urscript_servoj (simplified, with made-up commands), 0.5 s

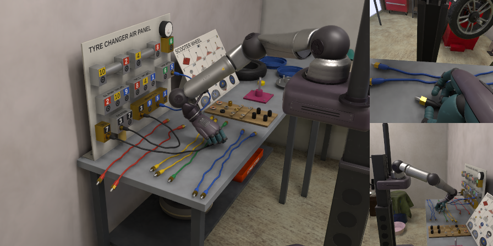R joints 29 105 62 68 108 -98 69, 429 -22 813, -16 -44 -88, -94 34 0, 11, tips 18 28 107, 17 66 108, 6 43 74, -10 40 67, -21 39 59. Torso joints 846. Base. Camera -173 1310 1616, 44 -78 -45, -87 -50 1
servoj([0.5050, 1.8280, 1.0751, 1.1862, 1.8817, -1.7169, 1.1984])
rq_move(225)
set_thumb([0.018, 0.028, 0.107])
set_index([0.017, 0.066, 0.108])
set_middle([0.006, 0.043, 0.074])
set_ring([-0.010, 0.040, 0.067])
set_little([-0.021, 0.039, 0.059])
set_torso([0.846])
set_base([0.000, 0.000, 0.0000])

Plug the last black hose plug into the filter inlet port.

servoj([0.5165, 1.8510, 1.0590, 1.1863, 1.8754, -1.6898, 1.2124])
rq_move(224)
set_index([0.017, 0.065, 0.108])
set_ring([-0.010, 0.040, 0.066])
set_base([0.000, 0.000, 0.0001])
